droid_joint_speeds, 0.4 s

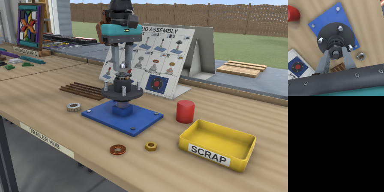R joints 28 -5 104 0 81 -105, 545 -257 170, 0 0 -100, -97 23 0, 31. Base. Camera 77 -719 325, 73 58 -36, 63 -77 3

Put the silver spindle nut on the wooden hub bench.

[0.00, 0.00, -0.01, 0.00, 0.01, -0.04, 0.80, 0.000, 0.000, 0.000]
